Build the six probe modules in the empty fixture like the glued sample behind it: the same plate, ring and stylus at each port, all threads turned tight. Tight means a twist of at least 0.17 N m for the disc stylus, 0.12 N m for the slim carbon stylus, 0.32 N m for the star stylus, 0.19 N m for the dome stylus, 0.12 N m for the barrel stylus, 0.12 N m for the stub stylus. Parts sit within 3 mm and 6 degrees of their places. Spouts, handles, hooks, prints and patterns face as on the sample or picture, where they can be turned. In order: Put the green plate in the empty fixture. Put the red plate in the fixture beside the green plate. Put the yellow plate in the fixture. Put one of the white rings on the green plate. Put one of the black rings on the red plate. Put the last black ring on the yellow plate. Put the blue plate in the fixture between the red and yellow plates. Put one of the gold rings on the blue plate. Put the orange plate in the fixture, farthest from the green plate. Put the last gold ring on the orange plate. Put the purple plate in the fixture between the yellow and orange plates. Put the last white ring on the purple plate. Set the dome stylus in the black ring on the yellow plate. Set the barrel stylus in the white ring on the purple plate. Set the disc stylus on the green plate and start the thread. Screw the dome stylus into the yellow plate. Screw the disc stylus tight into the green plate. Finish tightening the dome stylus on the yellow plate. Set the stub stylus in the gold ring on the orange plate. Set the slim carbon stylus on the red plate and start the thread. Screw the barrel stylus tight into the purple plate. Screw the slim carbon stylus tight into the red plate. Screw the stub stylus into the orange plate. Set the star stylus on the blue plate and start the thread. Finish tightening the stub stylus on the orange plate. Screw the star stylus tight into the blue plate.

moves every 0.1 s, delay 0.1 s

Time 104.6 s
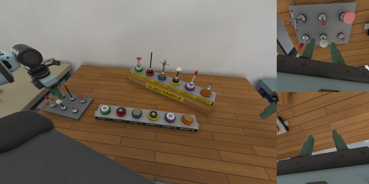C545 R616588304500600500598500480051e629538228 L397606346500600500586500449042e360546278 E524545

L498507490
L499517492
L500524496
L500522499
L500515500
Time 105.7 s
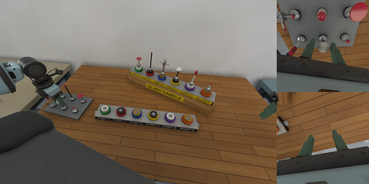C545 R616588304500600500598500480051e629538228 L396616343500600500586500449039e359546277 E524545

hold
L500496500
L500489500500498500500
L502477500500494500500
L505464499500488500500
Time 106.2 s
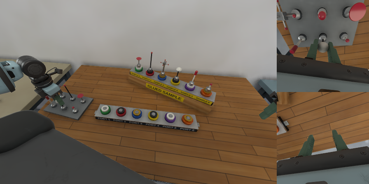C545 R616588304500600500598500480051e629538228 L396614343500600500586500450026e359546276 E524545

L516463498500484500500
L534473496499483500500
L547484494499483500500
L551493494500483500500
L552498494500482500500
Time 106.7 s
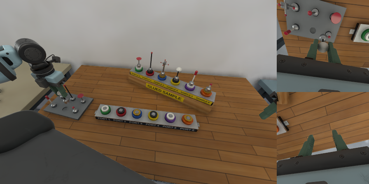C545 R616588304500600500598500480051e629538228 L410599341500600500597500476026e361545281 E524545

L552499494499482500500e518497533
L553499494499482500500e523494535
L553498494500482500500
L552500493499482500500
L553498493500482499500
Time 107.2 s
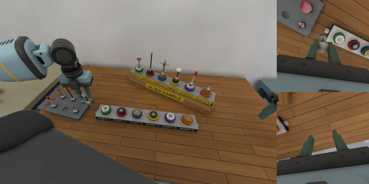C545 R616589304500600500598500480051e629538228 L439599338499600500600501509026e373545300 E524545

L553499493500482499500
L552499494500483499500e537495530
L552498494500483500500e542494529
L553498494500482500500e545495527
L553499494499482499500
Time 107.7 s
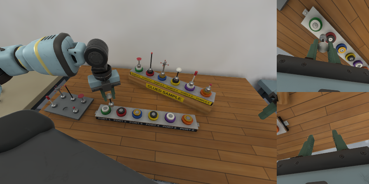C545 R616588304500600500598500480051e629538228 L468598335500600500591500541026e394543318 E524545

L552498494499482499500
L552498494500482500500
L552498494500483500500
L551498494500483500500e549496509
L549499494500482500500e548495506
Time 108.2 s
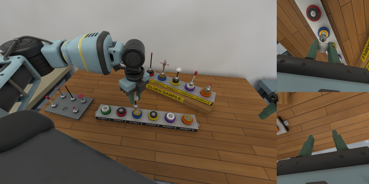C545 R616588304500600500598500480051e629538228 L498597332500600500572501569026e421542328 E524545

L541499495500482499500
L527499497500483499500
L515498499501487500500
L506500499500494500500
hold
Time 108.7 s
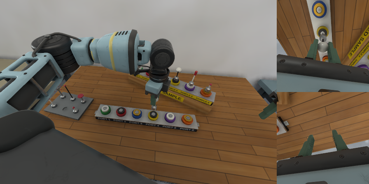C545 R616588304500600500598500480051e629538228 L516596330500600500547500588026e440541330 E524545

hold
L499506500
L499512500
L499515499
L499516499
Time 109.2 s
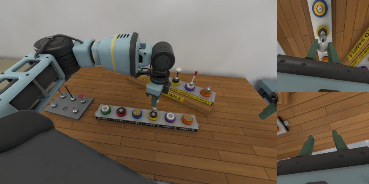C545 R616588304500600500598500480051e629538228 L517599329500600500546500589026e440542330 E524545

L499514500
L500510500
L500507500501499500500
L500506500
L500503500500500500500
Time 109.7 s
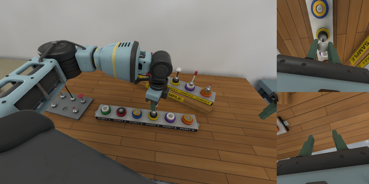C545 R616588304500600500598500480051e629538228 L516605329500600500546500589026e440546330 E524545

hold
hold
L500502500500500500515
hold
hold
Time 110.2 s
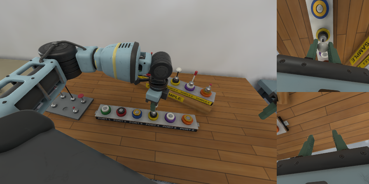C545 R616588304500600500598500480051e629538228 L516606329500600500546500589034e440546330 E524545

hold
L500495500
L500488500
L497477501e496485500
L491465501e491479499
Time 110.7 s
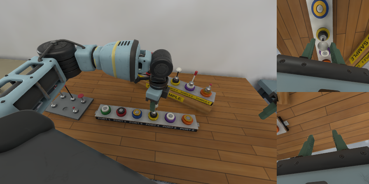C545 R616588304500600500598500480051e629538228 L516602329500600500546500589041e439545330 E524545

L478467503
L461482506
L449498507500500500486
L446503508
L447505508e448501487
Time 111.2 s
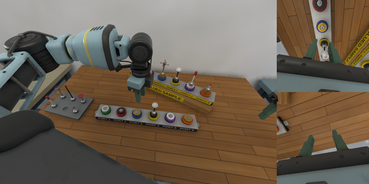C545 R616589304500600500598500480051e629538228 L498592332500600501546499589027e423539328 E524545

L446506507
L447505507
L446506508
L446505508
L447505507
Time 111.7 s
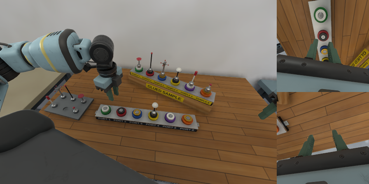C545 R616589304500600500598500480051e629538228 L468595336500600500546499589027e395542319 E524545

L447505508
L447506508
L446506508
L447505508
L447505508
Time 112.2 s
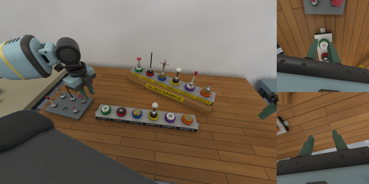C545 R616589304500600500598500480051e629538228 L438598340500600500546500589027e374545301 E524545

L447506507
L447506508
L447505508
L447505508501500500500
L446505508e489503477
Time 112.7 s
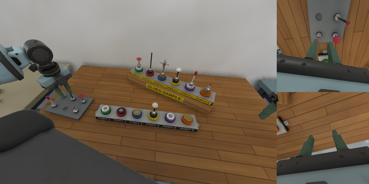C545 R616589304500600500598500480051e629538228 L408601344500600500546500589027e363546284 E524545

L448505507e492504482
L450505507e493503486
L459503507e496501490
L471504504
L484503502
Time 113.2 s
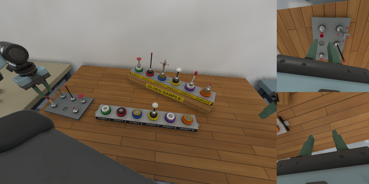C545 R616588304500600500598500480051e629538228 L382604347501600500546500589027e359547274 E524545

hold
hold
L500500500
hold
L500504500
L500511500
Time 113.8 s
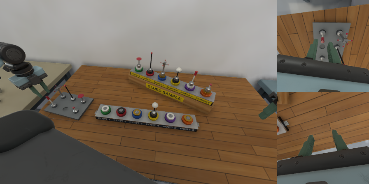C545 R616588304500600500598500480051e629538228 L379604348500600500546500589027e358547274 E524545

L500519499
L501527499
L501527500
L500520501
L500511500
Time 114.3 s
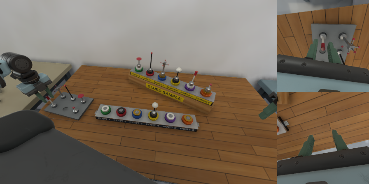C545 R616588304500600500598500480051e629538228 L380615347500600500546500589027e359547274 E524545

L500504500
hold
hold
L500500500500500500473
hold
hold
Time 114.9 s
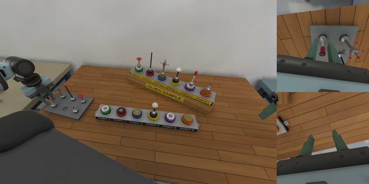C545 R616588304500600500598500480051e629538228 L379618347500600500546500589021e359547275 E524545

hold
hold
hold
L500496500
L500488500
L500475500
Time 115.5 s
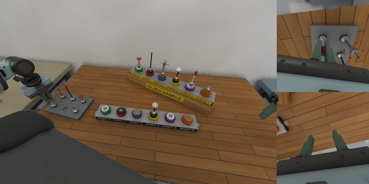C545 R616588304500600500598500480051e629538228 L379617347500600500546500589010e359547275 E524545

L501461500
L510457498
L525461496
L539471494
L549483493
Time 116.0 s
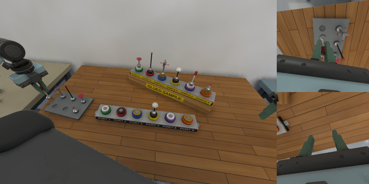C545 R616588304500600500598500480051e629538228 L385598347500600501546499589010e358546274 E524545

L553492493
L553495493
L554495492
L554495492499500500500
L554496492
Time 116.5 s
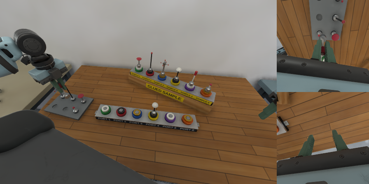C545 R616588304500600500598500480051e629538228 L413592343500600501546499589010e363545285 E524545

L554496493e521496533
L553496493e525492533
L554495493e526492532
L554495492
L554495492
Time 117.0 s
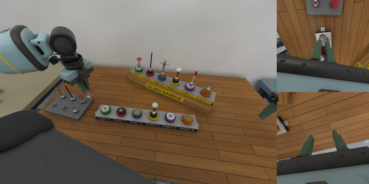C545 R616588304500600500598500480051e629538228 L443590339499600500546500589010e376543303 E524545

L554496492
L554496493
L554495493e543491526
L553495493
L553495493
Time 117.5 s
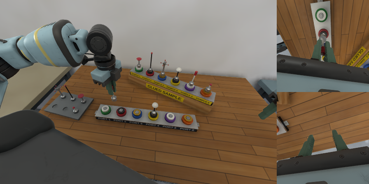C545 R616588304500600500598500480051e629538228 L473587335500600500546500589010e398539320 E524545

L554496492
L554495492
L554495493e551492509
L554495493
L553495493
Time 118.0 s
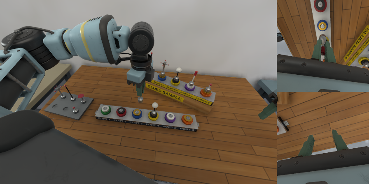C545 R616589304500600500598500480051e629538228 L503585331500600500546500589010e427536329 E524545

L553497492
L553499493
L546510494500500499500
L533527496e531511495
L519533498e518513497
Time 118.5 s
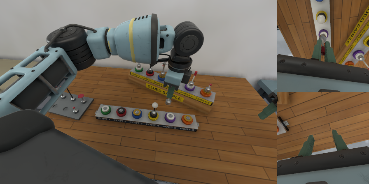C545 R616589305500600500598500480051e628538228 L532585327500600500546500589010e455536327 E524545

L508527499500500500500
L501516500
L500507500
hold
hold
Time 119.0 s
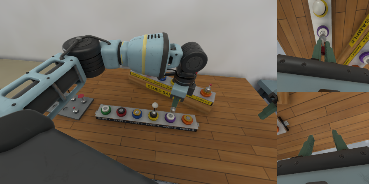C545 R616589305500600500598500480051e629538228 L537597327500600500546500589010e460541326 E524545

L499500500
L499503500
L500508500
L500514500
L500517500
L500515501
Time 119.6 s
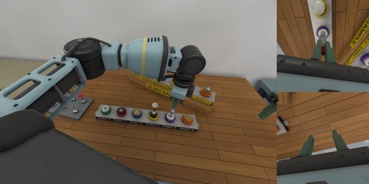C545 R616589305500600500598500480051e629538228 L537600327500600500546500589010e460543327 E524545

L500511500
L500508500
L500506500
L500504500
L500502500
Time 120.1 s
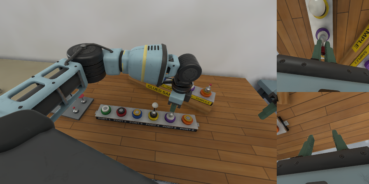C545 R616589305500600500598500480051e629538228 L537606327500600500546500589010e460547327 E524545

hold
hold
L500501500499500500517
hold
hold
hold
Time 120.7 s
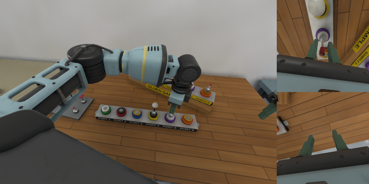C545 R616589305500600500598500480051e629538228 L537607327500600500546501589027e460547327 E524545

R496500501500498500491 L500500500
R490500503500494500500
R479500505500492500500 L500496500
R466500508500491500500 L500488500
R457500511500491500500 L499476500
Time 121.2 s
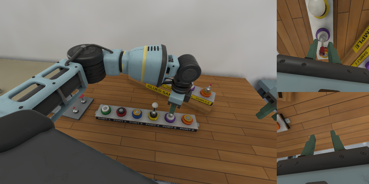C545 R612589306500600500599500487042e628538230 L537606327500600500546501589027e460547327 E524545

R452500512500491500500 L497462501e496478500
R451500512500492500500 L485464504500500500518e484478503
R450500512500491500500 L466478509e465487507
R450500513500491500500 L451495512500500500500
R450499513500492500500 L448504513
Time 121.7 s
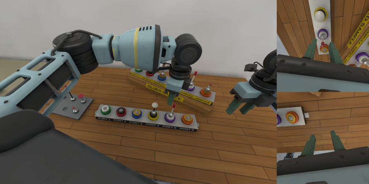C545 R586589312500600500600500504042e620538243 L529591329500600500546500589041e452538328 E524545

R450500512500492501500e476496527 L448509513
R451500512500491501500 L448511513
R451499513500491500500 L448511513
R451500512500491500500 L448511512e451504492
R451500512500492500500 L449510513e452502489
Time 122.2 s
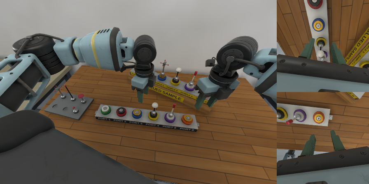C545 R558588319500600500598500521042e606536258 L501595336500600500546500589045e424542329 E524545

R451500512500492500500 L449510513
R451500513500491500500 L449510513
R450499513501491501500 L448509513501500500500
R452502512501491501500 L448510513
R457505511500491500500 L448510513e462502476
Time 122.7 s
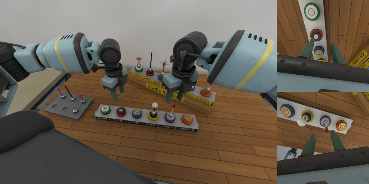C545 R531588325500600500593500537042e586536271 L472601342500600500546500589045e398544320 E524545

R467509508500492500500 L449510513e465501475
R482513504500492500500 L449510513e470502476
R494512501500493500500 L448511512
L449510513
R500500500 L450510513
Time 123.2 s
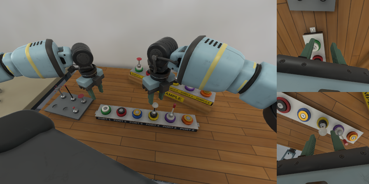C545 R516593329500600499586500551042e572539276 L443607349500600500546500589045e379546306 E524545

L451510512
L460508510
L472505507
L485502504
L494501502
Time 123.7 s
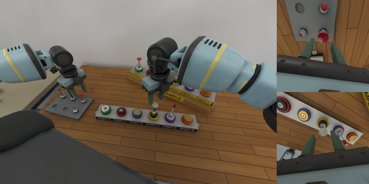C545 R516593329500600500586500551042e572539276 L420611355500600500546500589045e371547297 E524545

hold
hold
hold
R500506499 L501507500
R500512499 L501515500
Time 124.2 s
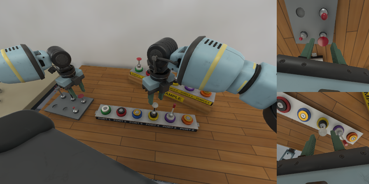C545 R516593329500600500586500551042e572540276 L418612355500600500546500589045e370547296 E524545

R500520499 L501517500
R500523499 L500514500500499500483
R500519499 L500508500
R500512500500500500460
R500506500500501500460
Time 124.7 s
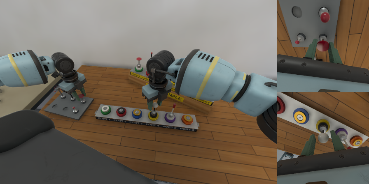C545 R516603328500600500586500551041e573545276 L418618355500600500545500589031e371549297 E524545

R500503500500502500467
R500501500500504500500 L500501500500500500497
R500501500500509500500 L500500500
R500501500501526500500 L500493500
R500501500501543500500 L501484500500499500500
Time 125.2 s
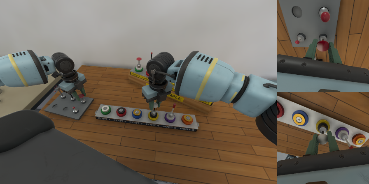C545 R516604328500600500592500540025e573545276 L418618355500600500545501589030e371549297 E524545

R500501500501550500500e499497501 L508473497500495500500
R500502500501552500500 L517467492500492500500
R500502500501552500500 L530471486500491500500
R500502500500553500500 L541480481500491500500e509494512
R500502501500553500500 L546487479500491500500e513494516
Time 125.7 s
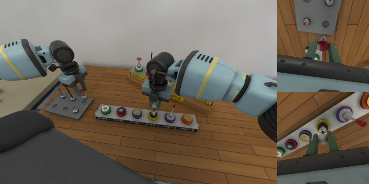C545 R516604328500600500585500448025e573544276 L428604351500600500534500594030e371547298 E524545

R500502500501552500500 L546489479499491500500e518495520
R500502500501552499500 L545490479499491500500
R500502500501552500500 L541491481500491500500
R500502500501552500500 L530493486500491500500
R500502500500549500500 L519496491499491500500
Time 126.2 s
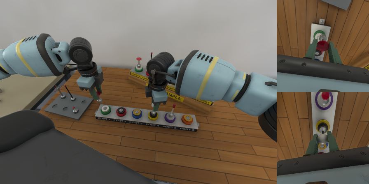C545 R516604328500600500504500400025e573544276 L452598340500600501518500598030e381544308 E524545

R500502500500530499500 L509498496499494499500
R500502500500511499500
hold
hold
R500502500500521500500e499496500 L500505500
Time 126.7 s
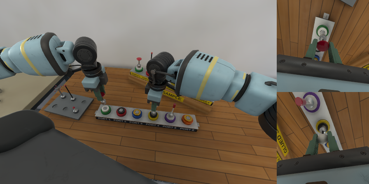C545 R516604328500600500467500406025e573544276 L456597338500600500511500599030e384544311 E524545

R500502500501543500500 L500511500
R500502500501551499500 L499516499
R500502500500552500500 L499517499
R500502500500553500500 L500513500
R500502500501553500500 L501509500
